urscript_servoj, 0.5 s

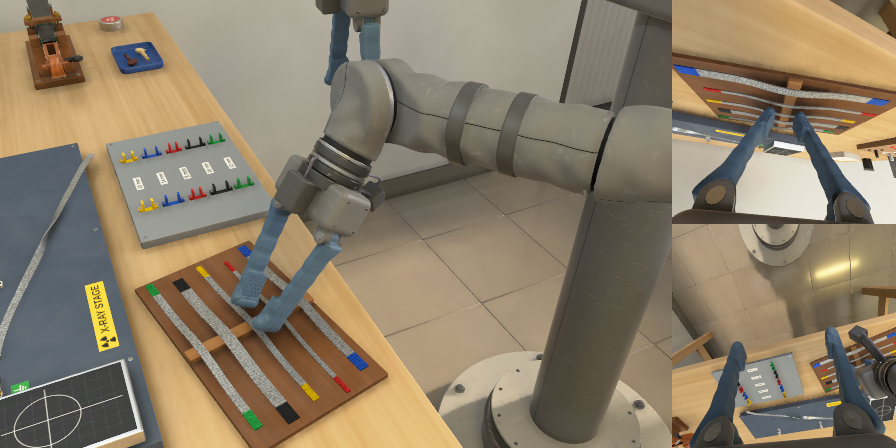R joints 82 38 -82 112 124 -116 125, 473 -136 155, 0 0 -100, 22 97 0, 124. L joints 62 13 -79 78 53 -90 100, 696 26 31, 61 6 -79, -9 100 0, 30. Camera 888 508 520, -41 -69 -59, -86 52 0
servoj([1.4383, 0.6681, -1.4397, 1.9494, 2.1692, -2.0306, 2.1746]) # right
rq_move(0) # right
servoj([1.0876, 0.2266, -1.3764, 1.3557, 0.9273, -1.5634, 1.7387]) # left
rq_move(193) # left

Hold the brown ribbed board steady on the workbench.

servoj([1.4381, 0.6679, -1.4395, 1.9486, 2.1692, -2.0305, 2.1736]) # right
servoj([1.0770, 0.2222, -1.3822, 1.3406, 0.9042, -1.5396, 1.7332]) # left
rq_move(214) # left
